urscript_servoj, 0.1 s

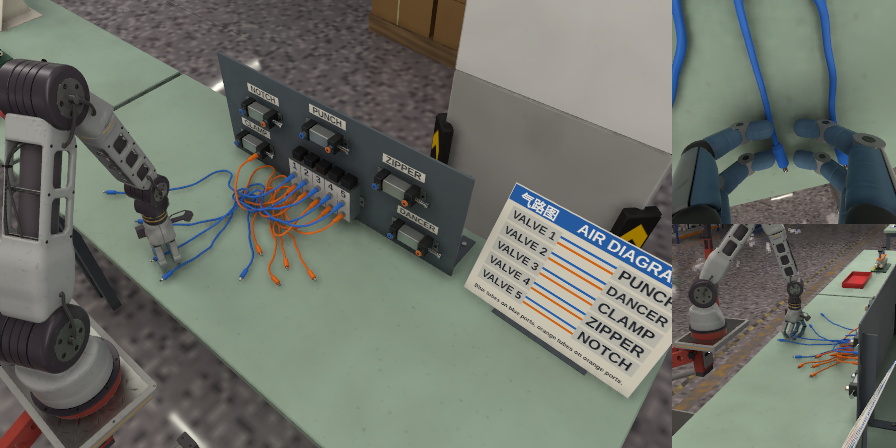R joints -27 32 132 10 20 126, 625 189 2, -8 3 -100, -33 -94 0, 19, tips 19 -18 129, 18 17 131, -18 17 130, -18 -18 131. Torso joints 402. Base. Camera 278 -740 1089, 50 45 -74, 65 -76 -2
servoj([-0.4667, 0.5534, 2.2978, 0.1806, 0.3537, 2.2017])
rq_move(216)
set_thumb([0.019, -0.018, 0.129])
set_index([0.018, 0.017, 0.131])
set_middle([-0.018, 0.017, 0.130])
set_ring([-0.018, -0.018, 0.131])
set_torso([0.402])
set_base([0.000, 0.000, 0.0000])

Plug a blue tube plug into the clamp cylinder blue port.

servoj([-0.4674, 0.5632, 2.2948, 0.1839, 0.3514, 2.1961])
rq_move(208)
set_thumb([0.019, -0.022, 0.133])
set_index([0.018, 0.018, 0.130])
set_ring([-0.018, -0.017, 0.131])
